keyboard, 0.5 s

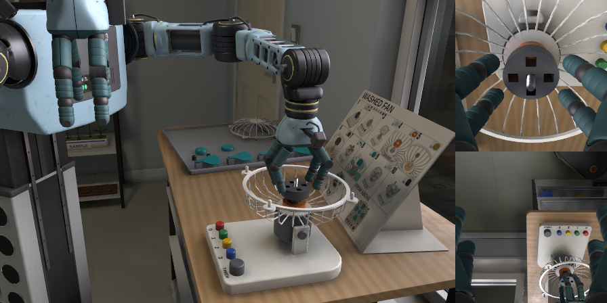R -174 112 485, 0 100 0, -25 0 97, 112, tips 19 -66 131, 19 66 131, -19 66 131, -19 -66 131. L 137 317 702, 1 100 1, -98 1 -21, 55, tips 18 35 131, 19 -35 131, -19 -35 131, -19 35 131. Base. Camera 483, 0 34 94, 100 -1 0

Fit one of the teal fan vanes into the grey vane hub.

L> r15
